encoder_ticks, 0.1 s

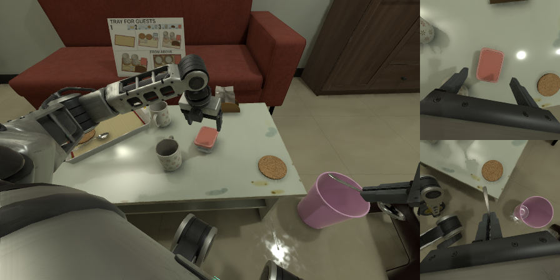R joints 49 64 -47 123 88 -78 -19, 391 -191 175, 15 42 -89, 94 -34 0, 4. L joints 51 51 -52 112 57 -96 58, 460 246 126, 26 4 -97, 17 -99 0, 93. Torso joints 31. Base. Head 28 48. Camera 109 37 499, 59 32 -74, 47 -88 0
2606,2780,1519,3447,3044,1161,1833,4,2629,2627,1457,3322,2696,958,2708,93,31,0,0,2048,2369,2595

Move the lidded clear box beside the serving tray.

2606,2779,1518,3446,3044,1160,1833,0,2611,2622,1448,3302,2676,985,2698,93,31,0,0,2048,2368,2595
